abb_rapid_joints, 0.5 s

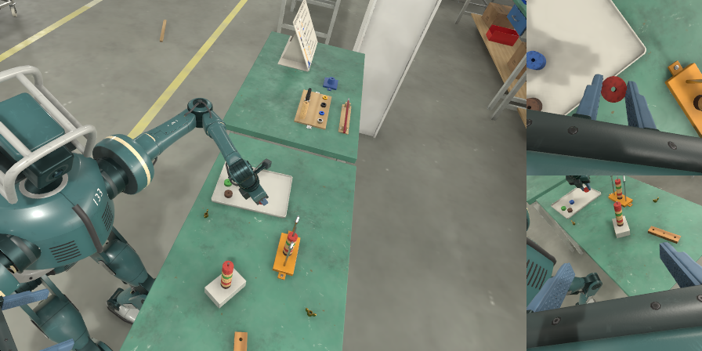R joints 49 68 6 128 -53 83 -7, 303 -199 354, 29 81 -50, 95 -31 4, 110. L joints -31 93 31 121 -117 91 93, 391 483 100, 24 43 -87, 87 -49 -1, 30. Torso joints 259. Base. Camera 683 -264 1045, -26 64 -72, 86 50 14
T_ROB_R: MoveAbsJ [49.3,67.7,6.1,128.5,-52.7,83.0,-6.6], vmax, fine, tool0;
T_ROB_R: g_MoveTo 110.0;
T_ROB_L: MoveAbsJ [-31.4,93.1,31.2,121.1,-117.4,90.6,93.2], vmax, fine, tool0;
T_ROB_L: g_MoveTo 29.7;
Set_torso [259.4];
Set_base [0.0,0.0,0.0];

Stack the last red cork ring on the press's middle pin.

T_ROB_R: MoveAbsJ [49.5,67.8,6.0,128.4,-52.6,83.0,-6.6], vmax, fine, tool0;
T_ROB_L: MoveAbsJ [-35.0,105.8,37.6,114.7,-106.3,79.1,77.5], vmax, fine, tool0;
T_ROB_L: g_MoveTo 0.8;
